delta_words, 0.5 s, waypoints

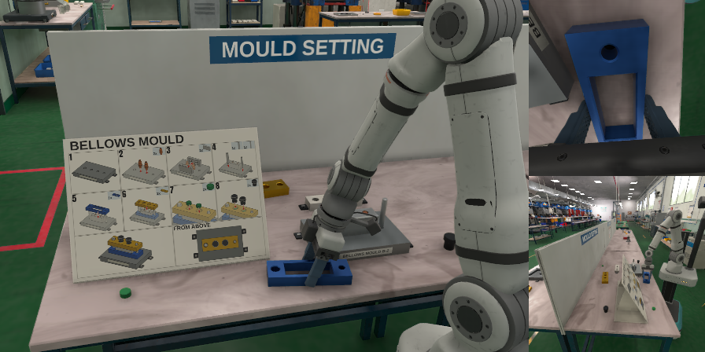R 106 604 805, -29 96 -2, 6 0 -100, 59. Base. Camera 622, 1 43 90, 100 -2 0

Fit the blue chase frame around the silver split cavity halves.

R up 17 tipaway 0 close 12 B500500500
